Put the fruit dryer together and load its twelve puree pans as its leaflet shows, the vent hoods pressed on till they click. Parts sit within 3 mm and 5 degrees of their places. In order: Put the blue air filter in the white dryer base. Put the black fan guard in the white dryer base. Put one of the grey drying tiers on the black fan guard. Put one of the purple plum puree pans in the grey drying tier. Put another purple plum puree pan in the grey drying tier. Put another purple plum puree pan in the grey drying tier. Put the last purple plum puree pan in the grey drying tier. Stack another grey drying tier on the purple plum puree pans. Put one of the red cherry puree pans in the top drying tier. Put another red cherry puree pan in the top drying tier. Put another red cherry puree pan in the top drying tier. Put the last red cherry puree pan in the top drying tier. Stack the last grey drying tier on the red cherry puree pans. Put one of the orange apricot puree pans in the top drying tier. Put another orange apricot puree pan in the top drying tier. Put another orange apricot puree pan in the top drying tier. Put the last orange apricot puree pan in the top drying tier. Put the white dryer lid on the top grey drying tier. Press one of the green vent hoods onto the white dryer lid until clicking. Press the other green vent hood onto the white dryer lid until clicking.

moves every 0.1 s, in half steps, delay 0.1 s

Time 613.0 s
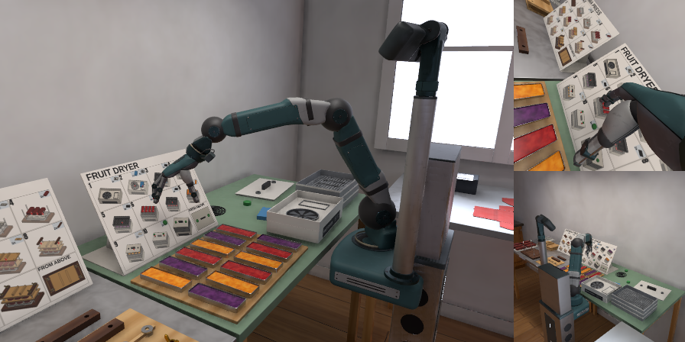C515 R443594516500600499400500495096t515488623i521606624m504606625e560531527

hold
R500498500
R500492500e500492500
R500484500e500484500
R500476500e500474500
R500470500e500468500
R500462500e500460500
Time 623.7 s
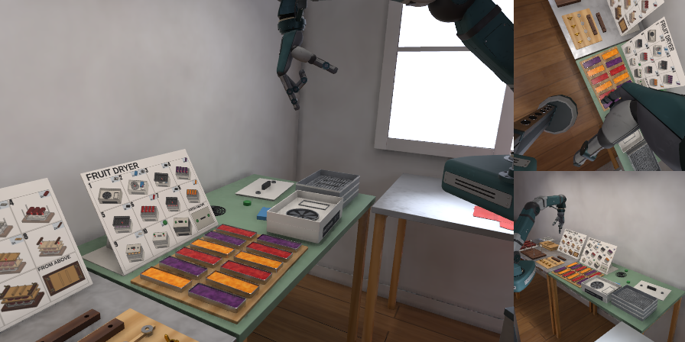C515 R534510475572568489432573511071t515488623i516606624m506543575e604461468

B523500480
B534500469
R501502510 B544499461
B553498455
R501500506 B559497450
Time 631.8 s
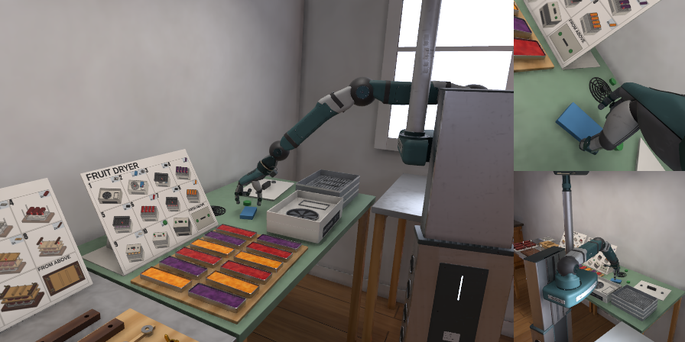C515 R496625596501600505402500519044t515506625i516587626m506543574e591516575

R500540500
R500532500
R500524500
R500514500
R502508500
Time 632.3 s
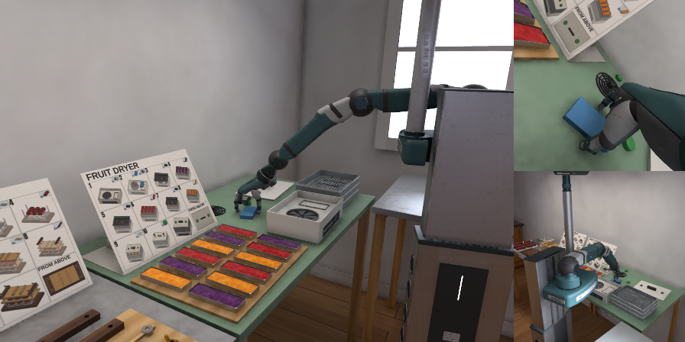C515 R496633596501600505402500518044t515506625i516587626m506543574e591525575

hold
Ri499501500
hold
R500500500500500500500t500502500i500496500
Ri500496500
hold
Rt500502500i500496500
Ri500496500
Rt500502500i500496500
Rt500503500i500495500
hold
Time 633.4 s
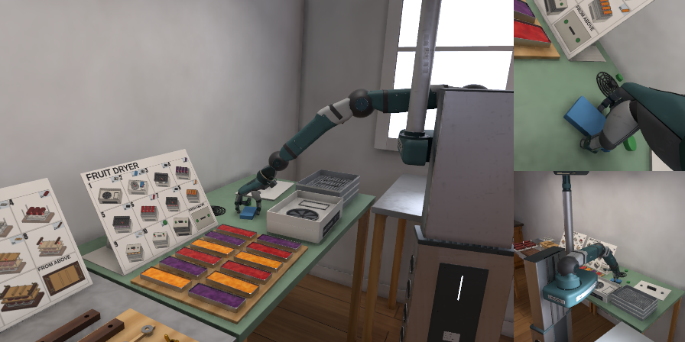C515 R496634596501600505402500518039t515508625i515582626m506543574e591526575

Ri500495500
Rt500503500i500495500
Ri500495500
Rt500504500i500494500
Rt500504500i500494500
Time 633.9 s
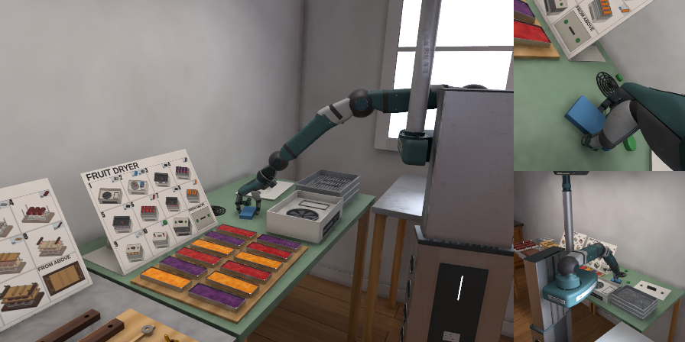C515 R496634596501600505402500518032t515513625i515576626m506543574e591526575

Rt500500499i500498500
Rt500506499i501492498m500500499
Rt501514498i502485497m500500497
Rt501519497i502481495
Ri502482496m500500497
Rt501520497i502481496m500500497
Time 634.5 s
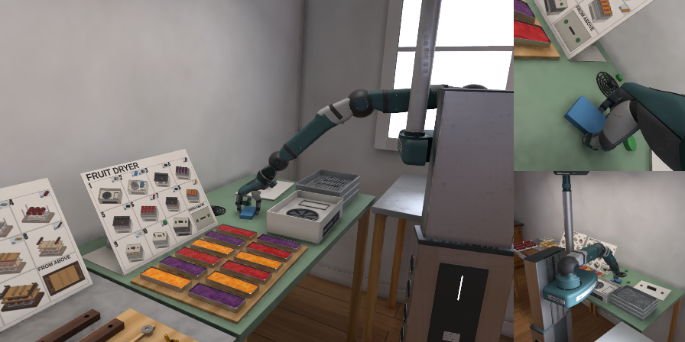C515 R496634596501600505402500518030t515514624i515574625m506543572e591526575

Ri503481496m500500497
Rm500500497
R500498500
R500488500m500500497
R500470500
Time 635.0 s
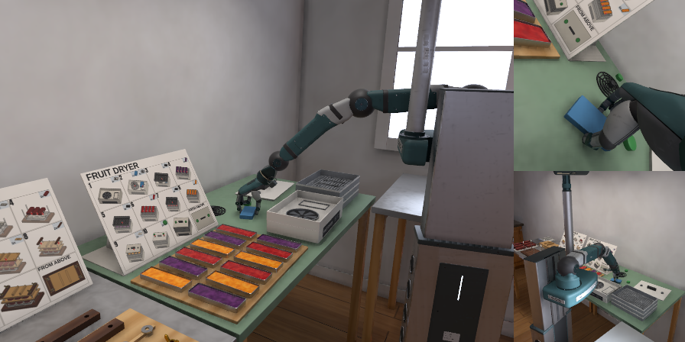C515 R496634596501600505402500518029t515514624i515573625m506543567e591526575

R500446500m500500497
R500426500
R500404500
R504392502m500501499
R513388507500502500500
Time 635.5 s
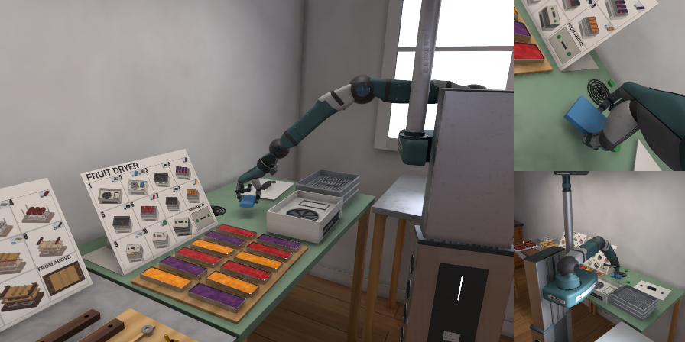C515 R496619596501600505402500518029t515514624i515573625m506543564e592512575

R529396517500504500500
R557426536500508498500
R584460550500512498500
R601486558500514498500
R605496556500514498500
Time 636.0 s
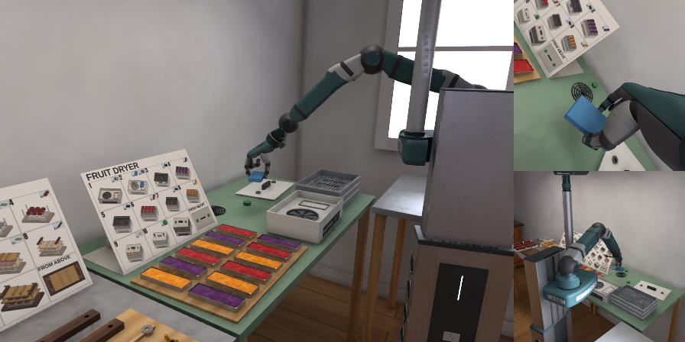C515 R506598603500600505403499523030t515514624i515573625m506544563e599488577

R610502553500516498500
R612502549500516498500
R612502545500516498500
R613500541500516498500
R615500537500516498500
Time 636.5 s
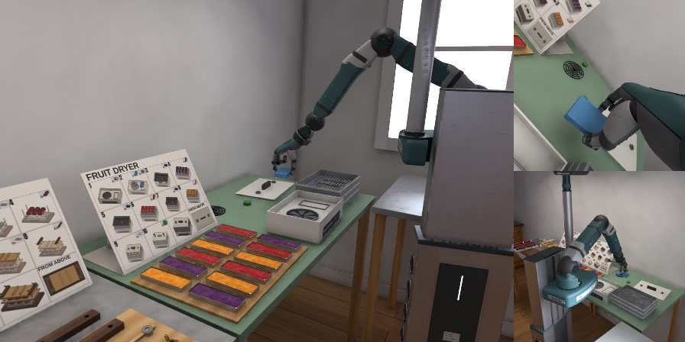C515 R533597615501600505407499536030t515514624i515573625m506544563e609474584

R618500531500516498500t503520497m500501500
R620502525500516498500
R619502521500518498500
R619502521500518500500
R616500527500520498500
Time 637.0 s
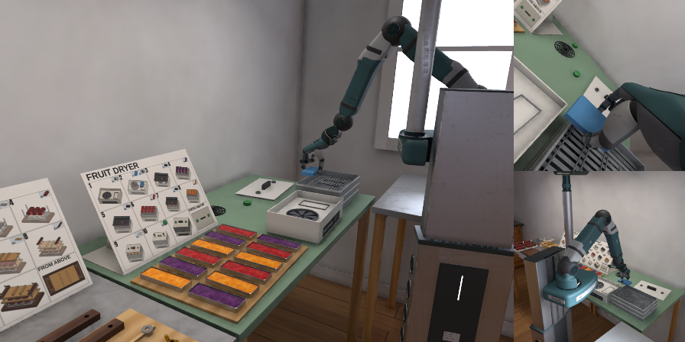C515 R563597623502600505413499549030t516514624i515573625m506545563e620465589

R608500546500524498500
R598500566500526498500
R593502579500528498500
R593502583500530498500
R595502583500530500500
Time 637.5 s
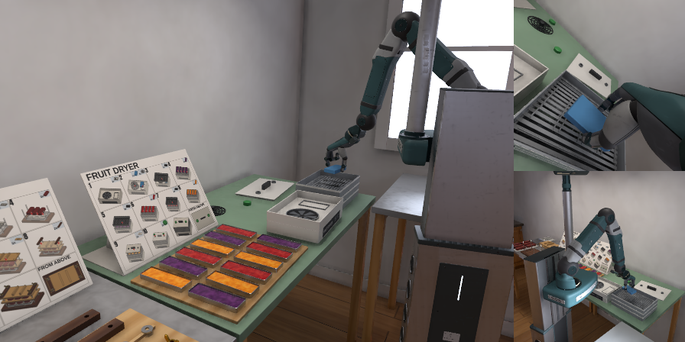C515 R588597635503600504425500566030t517514624i515573625m506545563e631461596

R595504579500530500500
R596518571500528498500
R588538563500524498500
R562566542500516498500
R532586521t500520497
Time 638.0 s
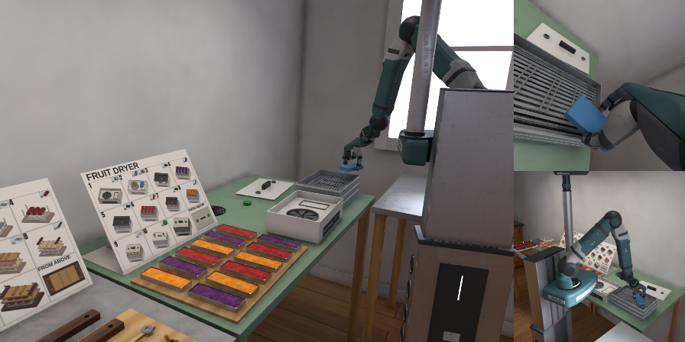C515 R611601653504600502443500582030t517514624i515573625m506545563e641464608

R513588509502502500500
R506574505
R504556500t500518496i501486496
R502550498i501489497
R501548494494502499500t501517497
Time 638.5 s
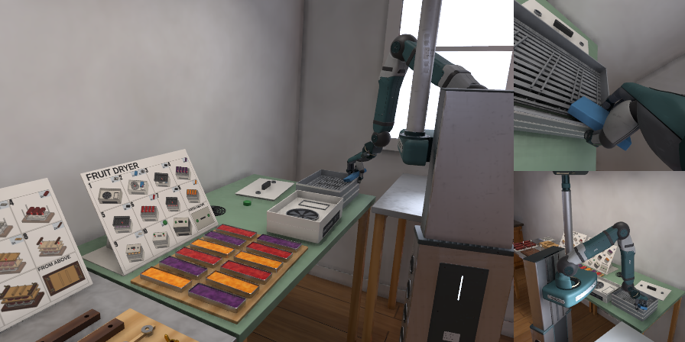C515 R615616656504600505446498584018t516520623i516561623m507546561e639478618

R499504506498500500500
R497504506498500500500
hold
hold
R488508495
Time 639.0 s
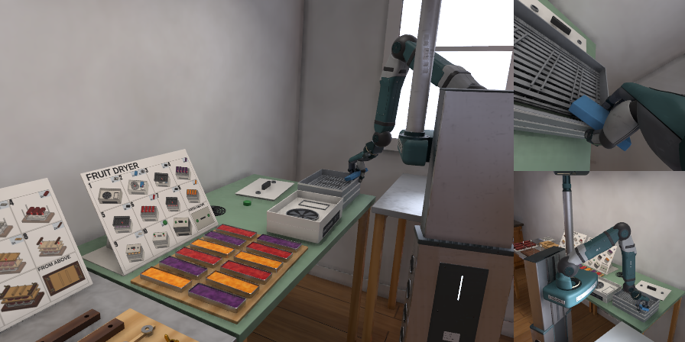C515 R617616659505600507445497584017t515522623i516560623m506546561e640478619

R490506497
R492502497
R492500495
hold
R494498497
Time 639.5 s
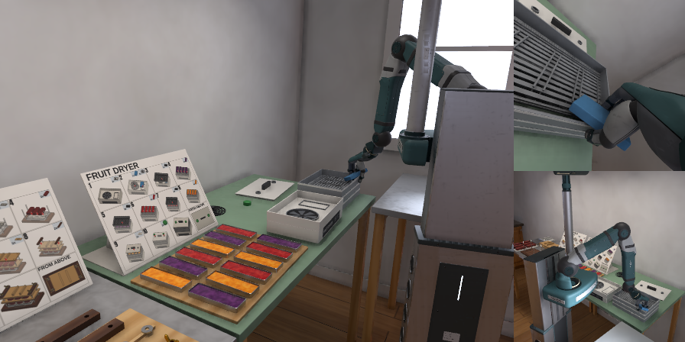C515 R616616658504600506446497584016t515522623i516560623m506547561e640478618

R498492498
R500484498
R500478498
R498472498
R494466497500498500500
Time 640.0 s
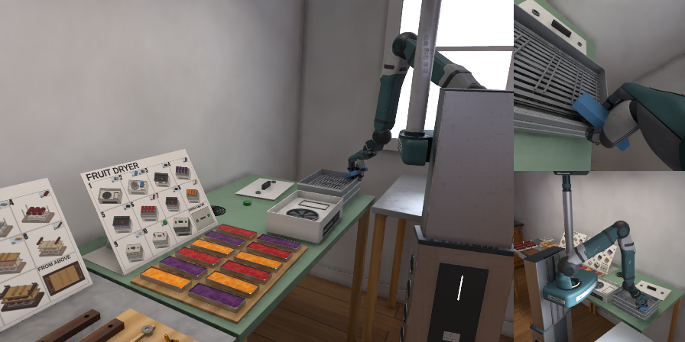C515 R616614657504600506446498584015t515524623i516561623m506546562e640475617

R488462495t502512498i502489497
R486462495500496500500
R486466495
R488470497500498500500
R490476497500498500500
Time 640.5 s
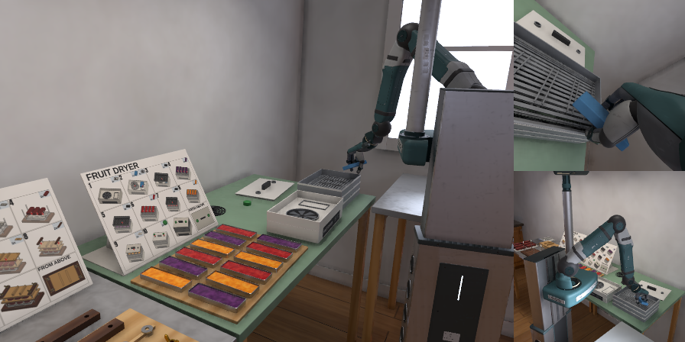C515 R613605656504600506444497583014t516524623i517561624m506546562e642467611

R492484497
R496492498
hold
R500500500500500500500
hold
hold
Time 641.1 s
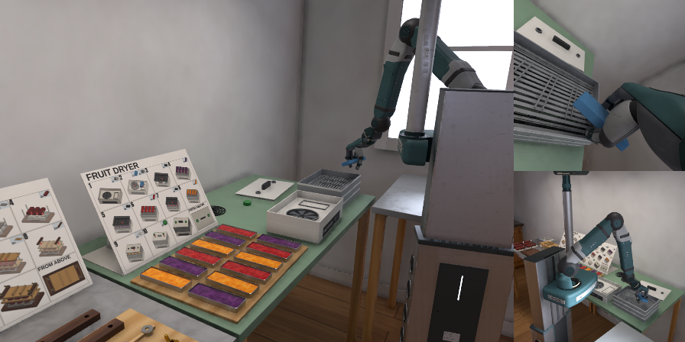C515 R612601656504600506443497582014t516524623i517561624m506546562e642465609

R490500501500498500500
R480500500500496500500
R468500501500494500500
R456500500500492500500
R440498500498490502500
R426498497498488502500
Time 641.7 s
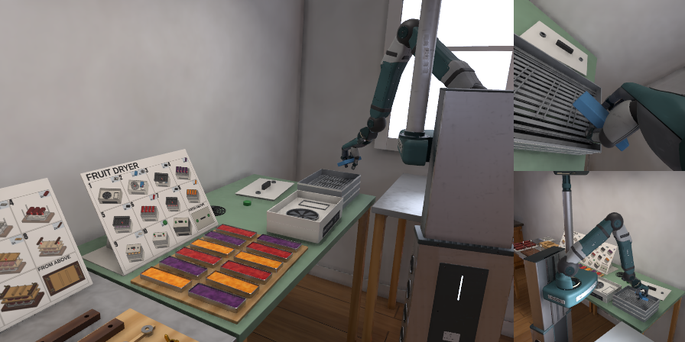C515 R606601656504600506440497580014t516524623i517561624m506546562e639466608

R414500496500486502500
R408502493500484502500
R404502493498484502500
R402502491498486502500
R403504489498486502500
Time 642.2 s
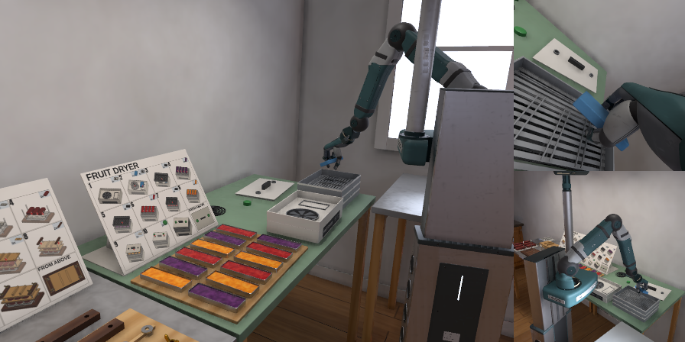C515 R585601655502600505430498572014t516524623i517561624m506546562e630469605

R403504487500486502500
R403504483500486502500
R403504481500486502500
R406504475500486500500
R408504471498486500500
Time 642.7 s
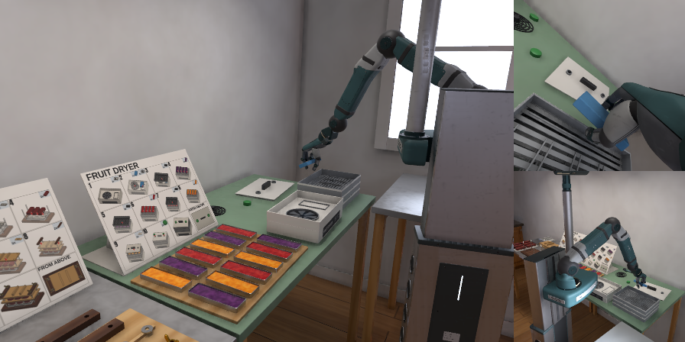C515 R560602652501600504422498563014t516524623i517561624m506546562e620476602

R411504463498486502500
R414504454500486502500
R419504444500486502500
R423504438498486502500
R428506435498486502500
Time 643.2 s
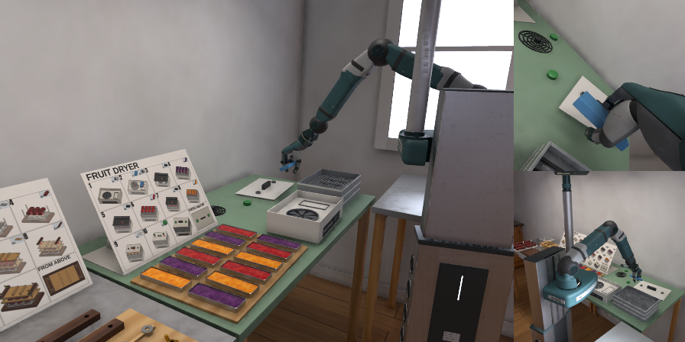C515 R538604642501600503415499552014t516524623i517561624m506546562e611483596

R430506433500486502500
R432508431500486502500
R432510429498486500500
R434518429498486500500
R436526432498486500500
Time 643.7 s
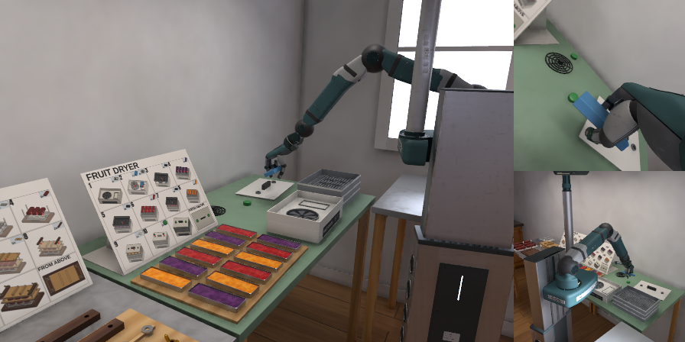C515 R521606625500600502409499541014t516524623i517561624m506546562e603489589

R440538434500488502500t500511498i501488496
R444546438500488502500
R445550441500490502500
R449548443498490500500
R457544450498492500500
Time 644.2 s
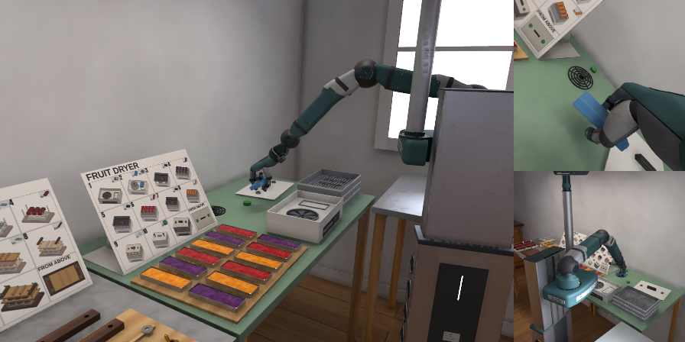C515 R506616609500600502405500531014t516525623i517561623m506546562e595503581

R462538454500492502500
R469530463500494502500
R477524468500496502500
R484518476500496502500
R488512483
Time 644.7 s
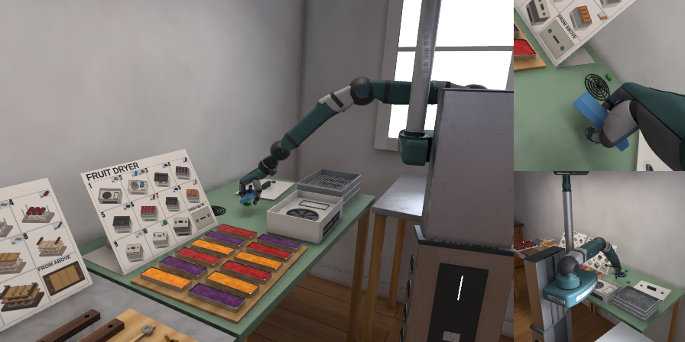C515 R497625598500600501403500525014t516525623i517561623m506546562e592516576

R493504491
hold
hold
R504508500
R506516501
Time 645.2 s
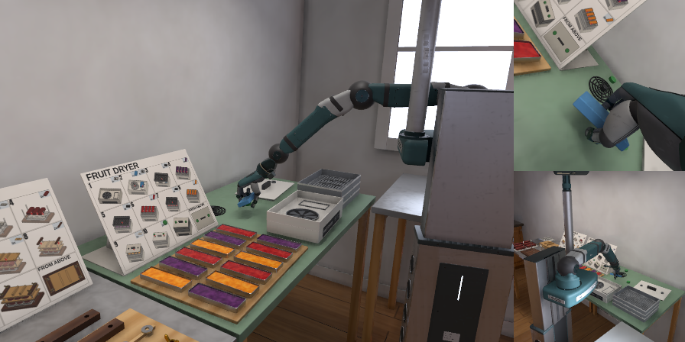C515 R495627596500600501403499524014t516525623i517561623m506546562e591519575

R506524501500500498500
R504526502
R504526502
R502522500
R502516500
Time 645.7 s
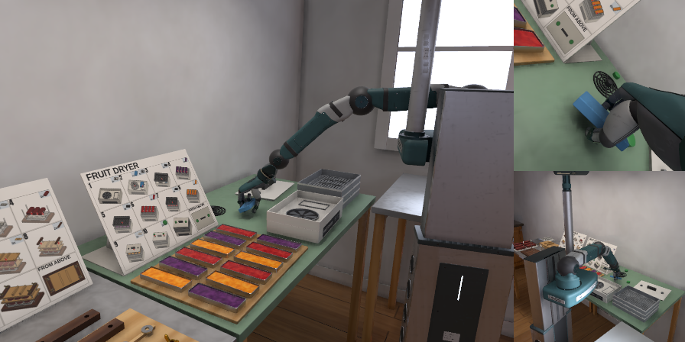C515 R496633596501600501403500524014t516525623i517561623m506546562e591524575

R500510500
R500504500
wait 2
Rt500505499i501494498
Rt501500500i500499500
Rt500498500i500502500
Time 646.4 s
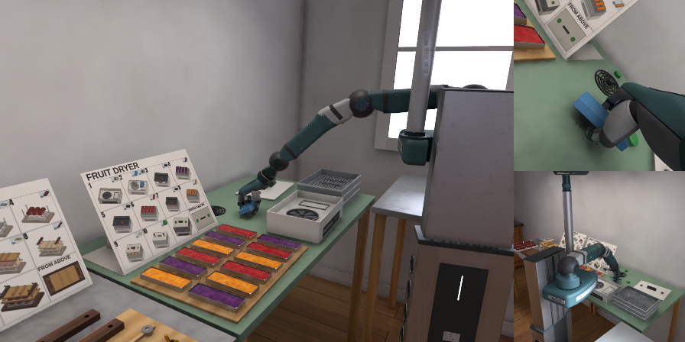C515 R496634596501600501403500524014t516524623i517560623m506546562e591526575

Rt500496500i500504500
Rt499489501i499515501m500500502
Rt499477501i499529501m500498507
Rt499474501i499532501m500499506
Rt499478499i500528499m500500506
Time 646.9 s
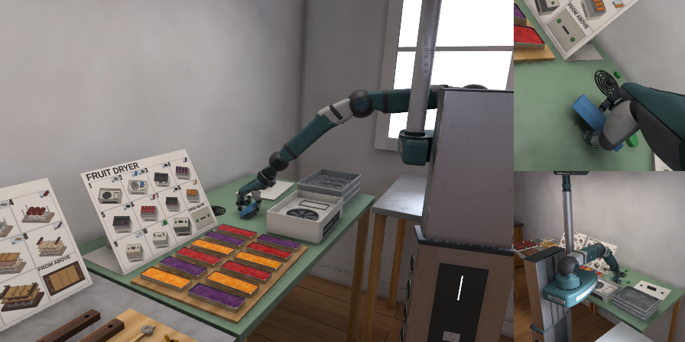C515 R496634596500600501403500524031t516514624i516574624m506545565e591526575

Rt500495500i500518498m500500505
Rt500504501i500503500m500499505
Rt500515502i500484502m500499501
Rt500522501i500473502m500500497
Rt501523500i501474500m500500497
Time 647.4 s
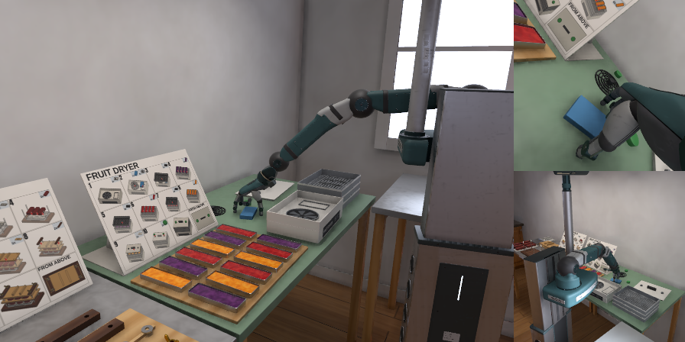C515 R496634596501600501403500524057t515498624i515597625m506544573e591526575

Rt501517499i501481499m500500497
Rt501508499i501495500m500500497
Rt500509499i500493499m500500497
Rt500501500i499501500m500500497
Rm500500499
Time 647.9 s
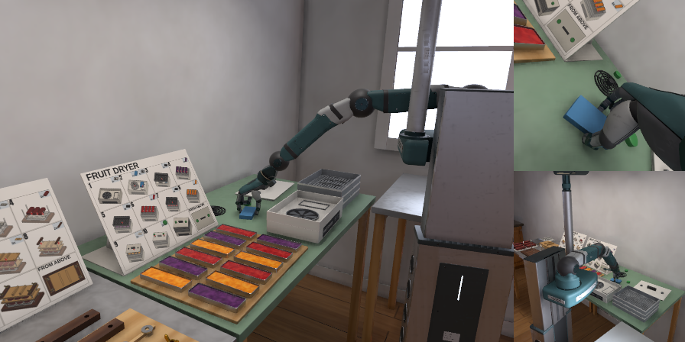C515 R496634596500600501403500524030t515514625i516576625m506544568e591526575

Rm500500502
Rm500500504
hold
R502502500m500500503
R502496500
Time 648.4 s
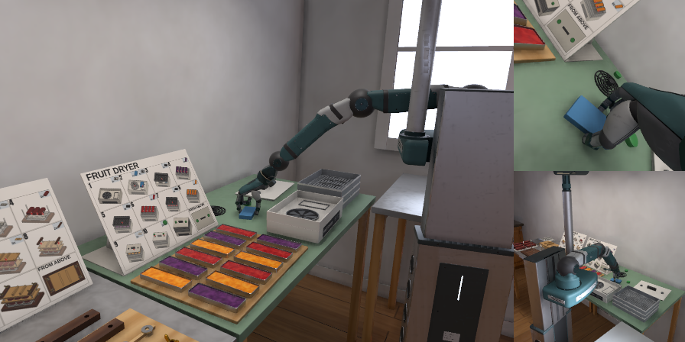C515 R496634596500600501403500524031t515514625i515577625m506544570e591526575

R502482500
R502466500m500500501
R502456500m500500501
R500456500
R500464502
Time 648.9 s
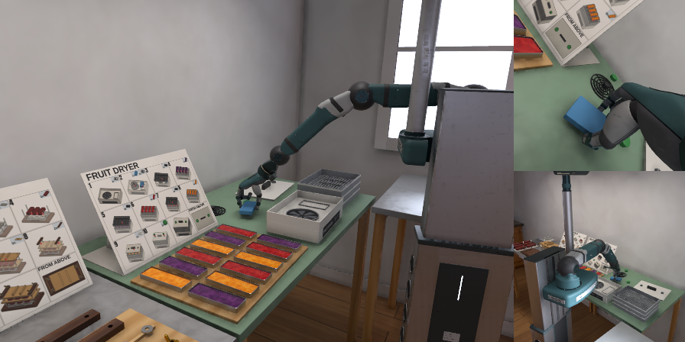C515 R496627596500600501403500524031t515514625i515577625m506544572e591519575

R500476500
R500486500
hold
hold
hold
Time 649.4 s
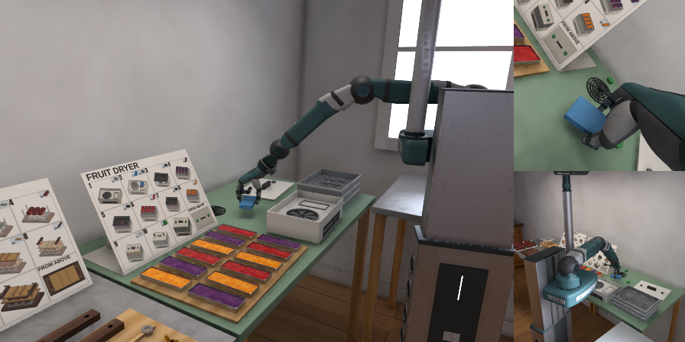C515 R496623596500600501403500524031t515514625i515577625m506544573e591514575

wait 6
Rt500504499i501494499
Rt500511499i501488499m500500498
Rt500517497i502482497m500500497
Rt501519497i502482497m500500497
Rt501521497i502481496m500500497
Rm500500497
Rm500500497
Rm500500497
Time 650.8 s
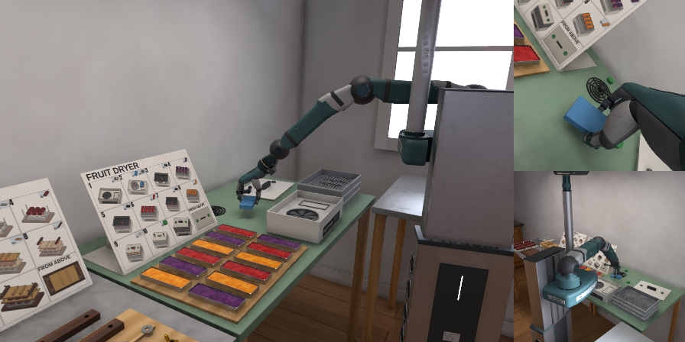C515 R496623596500600501403500524028t515516624i515575625m506544568e591515575

hold
R502496500m500500497
R502484500e500484500
R500470500e500470500
R500454500m500501499e500456500
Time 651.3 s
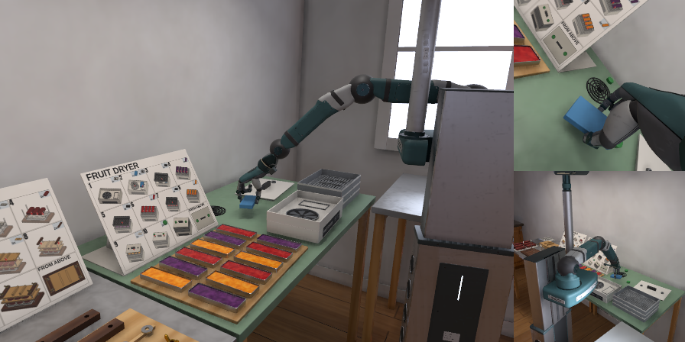C515 R496622596500600501403500524028t515516625i515575625m506544564e591513575

R500446498e500448500
R500446500e500448500
R500450500e500450500
R502454500e500454500
R500456500e500456500
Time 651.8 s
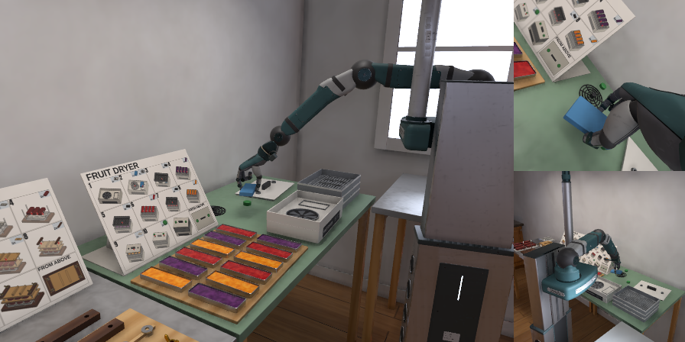C515 R496609596500600501403500524029t515516625i515575625m506545563e591501575

R500456500e500456500
R500454500e500454500
R502452500e500452500
R502460500e500460500
R500474500e500474500
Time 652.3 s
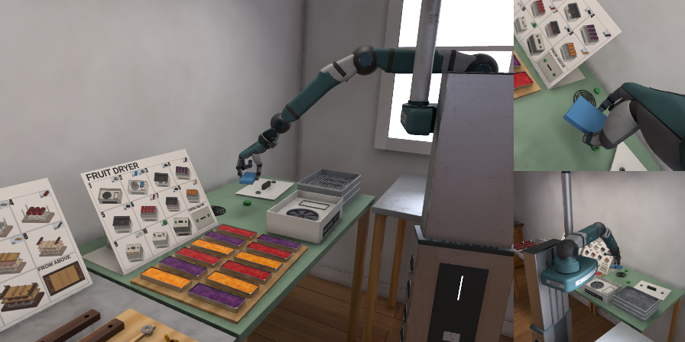C515 R496598596500600501403500524029t515516625i515575625m506545563e591489575

Re498490500
hold
hold
hold
hold
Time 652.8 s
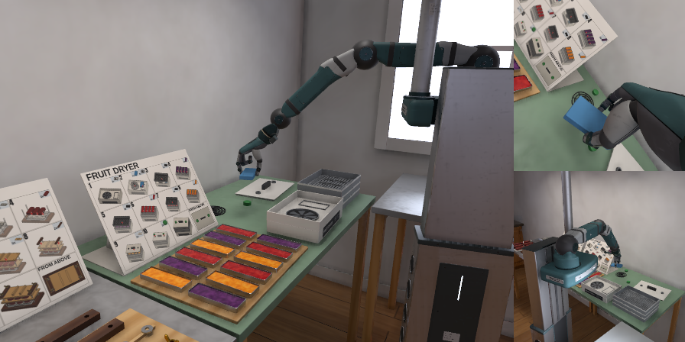C515 R496594596501600501403500524029t515516625i515575625m506545563e591486575

R502498500 B499500501
B496500501
B490500500
B482500499
R500498498 B475500499
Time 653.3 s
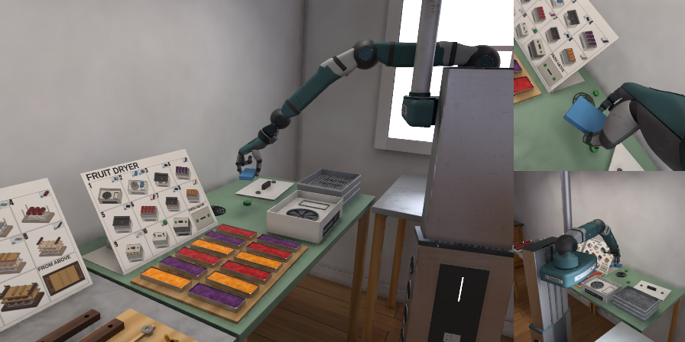C515 R496594595500600501403500524029t515516625i515575625m506545563e591486574

B469500499
B463500499
B456500499
B450500499
B445500499
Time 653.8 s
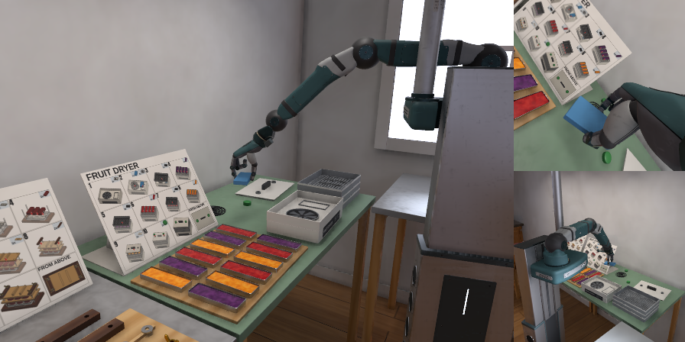C515 R491594577500600501403500524029t515516625i515575625m506545563e586486558

B440500499
B436500498
B432500498
B429500498
B427500498
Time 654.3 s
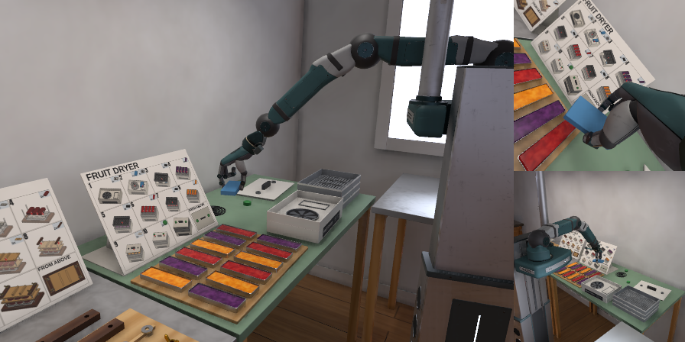C515 R482594547500600501403500525029t515516625i515575625m506545563e577486529

B424500498
B423500498
B422500498
B423500498
B422500498
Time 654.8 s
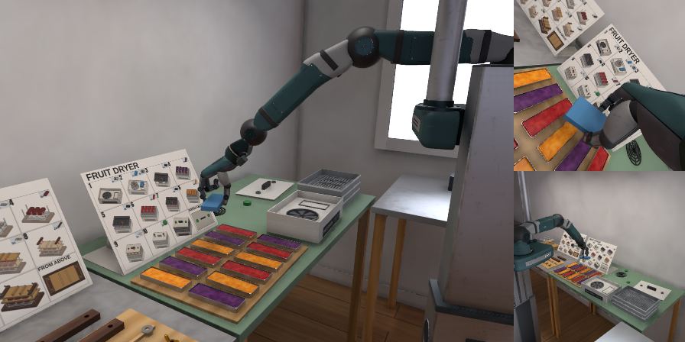C515 R470594511500600501403500525029t515516625i515575625m506545563e566486492

B424500498
B425500498
B428500498
B431500498
B434500498
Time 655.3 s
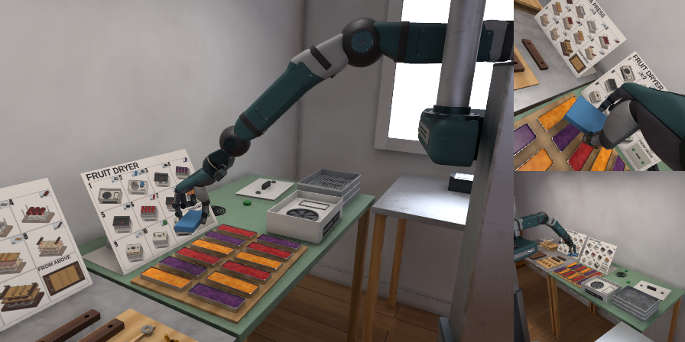C515 R459594476500600501403500526029t515516625i515575625m506545563e555486456

B438500498
B443500498
B448500499
B453500499
B459500499
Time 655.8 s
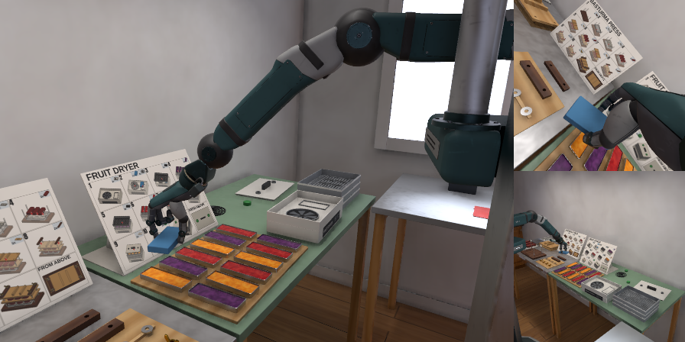C515 R451594448500600501404500527029t515516625i515575625m506545563e546486427

B466500499
B473500499
B479500499
B486500500
B493500500
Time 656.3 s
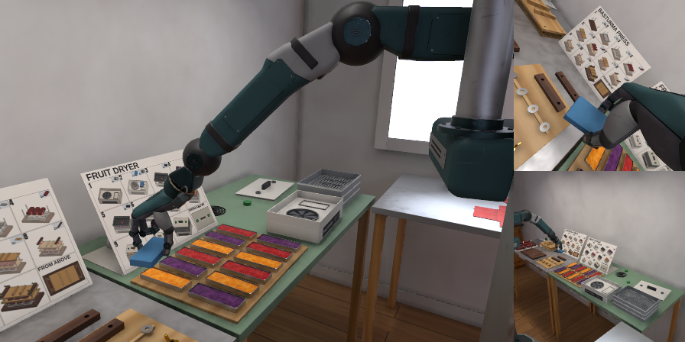C515 R446594435500600501404500527029t515516625i515575625m506545563e541486412

B500500503
B506500508
B512501516
B517501524
R500500498 B523501531
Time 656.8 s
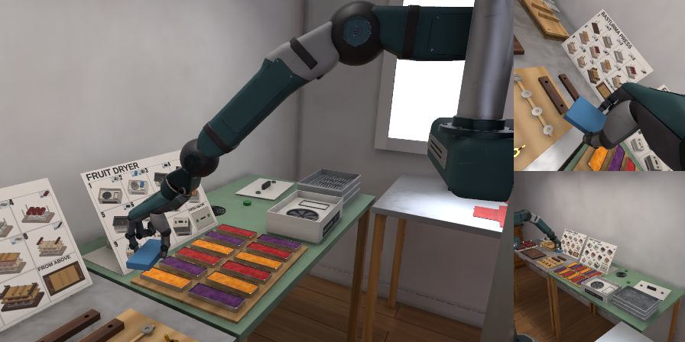C515 R445594433500600501403500525029t515516625i515575625m506545563e540486410

B528501537
R500500500 B533502544
R500498500 B538502550
B543502556
B547503560
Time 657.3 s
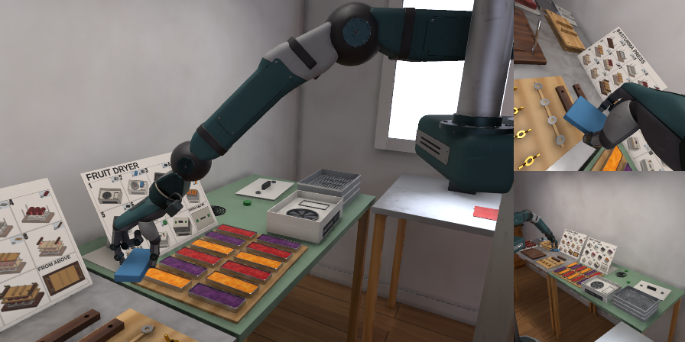C515 R442594420500600501400500509029t515516625i515575625m506545563e539486413

R500500500 B551503568
B554504571
B557504576
B560505580
B563505582
